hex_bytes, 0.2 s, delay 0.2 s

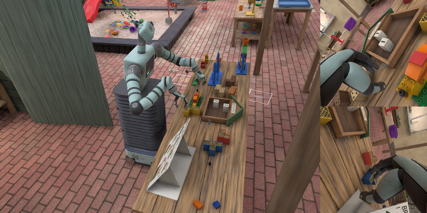R 74 989 1326, -6 91 -40, 99 0 -14, 42, tips 13 12 104, 20 67 105, 5 67 105. L 275 1058 1730, 3 100 -2, -80 4 60, 29, tips 12 -19 104, 20 -61 105, 5 -61 105. Base. Camera 1946, -4 59 80, 100 7 0

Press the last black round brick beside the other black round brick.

62A7A16F38008008007A18008008008008008008008008007A56F77967F58139CEA11800800800800800800800800800800800800
